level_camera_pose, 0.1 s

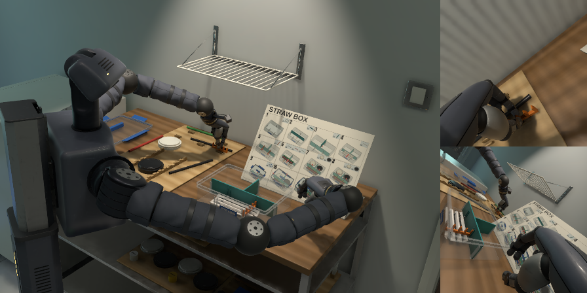R 314 789 1307, -16 87 47, -29 -50 82, 26, tips 15 26 124, 24 67 125, 6 67 125, -10 40 66, -22 39 59. L 52 862 1838, 0 100 1, -57 1 -82, 0, tips 15 -39 124, 16 -55 125, 6 -44 66, -10 -41 58, -21 -40 53. Base. Camera 1705, 3 43 90, 100 -6 0
R578697577484587547471450582026t500500500i500500500m500500500r500500500l500500500 L513716709500600501443501418000t500500500i500500500m500500500r500500500l500500500 B500500500

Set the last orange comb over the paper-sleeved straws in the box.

Ri501501500 L513710709504600504438506421000t501490497i502509497m500500497r500499498l500499498
